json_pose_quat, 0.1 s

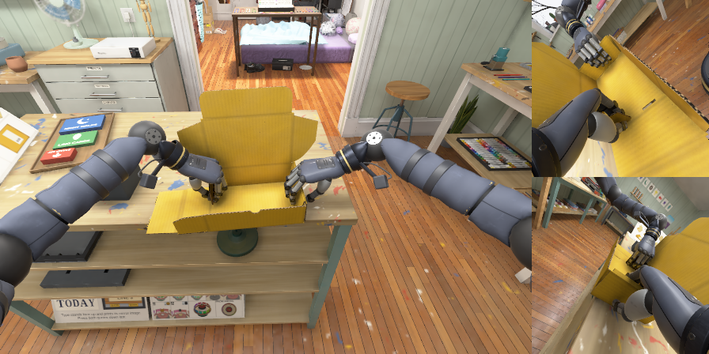R 566 -101 33, -2 31 -95, -4 95 31, 13, tips 16 38 122, 21 65 125, 5 67 124, -12 68 121, -27 72 109. L 597 132 19, 12 -1 -99, -2 100 -2, 0, tips 16 -42 122, 21 -53 125, 4 -52 124, -12 -51 121, -27 -50 109. Base. Head -1 42. Camera 129 -4 504, 75 -1 -67, -2 -100 0
{"right": {"position": [0.566, -0.101, 0.033], "rotation": [0.005, 0.021, -0.987, -0.157], "gripper": 0.013, "thumb": [0.016, 0.038, 0.122], "index": [0.021, 0.065, 0.125], "middle": [0.005, 0.067, 0.124], "ring": [-0.012, 0.068, 0.121], "little": [-0.027, 0.072, 0.109]}, "left": {"position": [0.597, 0.132, 0.019], "rotation": [0.058, -0.012, 0.998, -0.007], "gripper": 0.000, "thumb": [0.016, -0.042, 0.122], "index": [0.021, -0.053, 0.125], "middle": [0.004, -0.052, 0.124], "ring": [-0.012, -0.051, 0.121], "little": [-0.027, -0.050, 0.109]}, "base": [0.000, 0.000, 0.000], "head": [-0.019, 0.731]}

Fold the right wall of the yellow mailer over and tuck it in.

{"right": {"position": [0.569, -0.098, 0.035], "rotation": [0.011, 0.020, -0.971, -0.239], "gripper": 0.000, "thumb": [0.016, 0.049, 0.118], "index": [0.021, 0.058, 0.123], "middle": [0.004, 0.067, 0.124], "ring": [-0.012, 0.066, 0.120], "little": [-0.027, 0.073, 0.109]}, "left": {"position": [0.593, 0.138, -0.008], "rotation": [0.042, -0.012, 0.999, 0.004], "thumb": [0.022, -0.079, 0.099], "index": [0.019, -0.029, 0.113], "middle": [0.005, -0.042, 0.119], "ring": [-0.012, -0.046, 0.119], "little": [-0.027, -0.049, 0.109]}}
